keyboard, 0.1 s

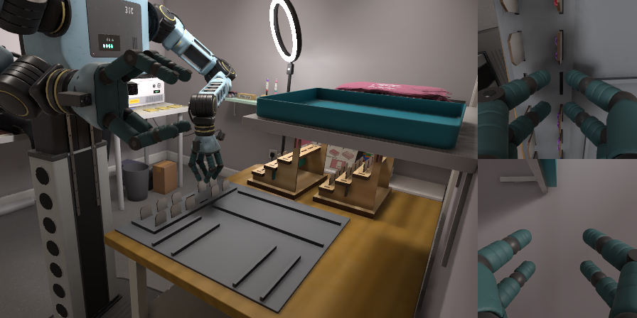R -76 67 409, 96 1 -27, 1 -100 -1, 48, tips 18 -32 131, 19 32 131, -19 32 131, -19 -32 131. L -82 380 967, 6 100 -2, 81 -6 -58, 13, tips 19 15 131, 19 -14 131, -19 -14 131, -19 14 131. Base. Camera 470, 2 31 95, 100 -5 0

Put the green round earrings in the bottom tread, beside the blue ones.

L> a20 f1 s18
